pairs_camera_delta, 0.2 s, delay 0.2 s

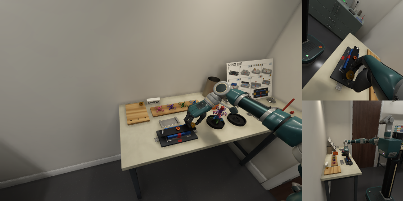R 227 126 612, -3 78 63, -98 10 -18, 28, tips 15 24 124, 23 68 125, 6 67 125, -10 40 66, -22 39 59. Base. Head -11 38. Camera 552, 0 -79 -62

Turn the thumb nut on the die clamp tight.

position x=-1 y=+0 z=+0 rotation rx=-0.1 ry=-6.0 rz=-5.3 grip=-10 thumb thumb_x=+1 thumb_y=+10 thumb_z=-2 index index_x=+0 index_y=-7 index_z=-1 middle middle_x=-1 middle_y=-5 middle_z=-2 ring ring_x=+0 ring_y=+0 ring_z=-1 little little_x=+0 little_y=+0 little_z=+0 | base forward=+0 left=+0 turn_left=+0.0 | head pan=+0.1 tilt=+0.0
